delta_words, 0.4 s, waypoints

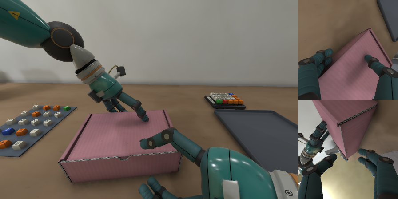R 1 192 116, -78 39 48, 8 83 -55, 53, tips 0 -37 146, 12 33 146, -12 33 146. L -51 205 279, 52 85 11, 72 -37 -59, 80, tips 0 50 146, 12 -46 147, -12 -49 147. Base. Head 0 28. Camera 274, 0 47 88, 100 0 0

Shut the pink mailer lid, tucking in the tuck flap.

R right 5 up 2 near 1 tipaway 0 close 2t500503499i500500500m500500500 L left 1 down 4 near 1 tipaway 1 tipleft 1 close 4t500497500i500499500m500503501 B499500500
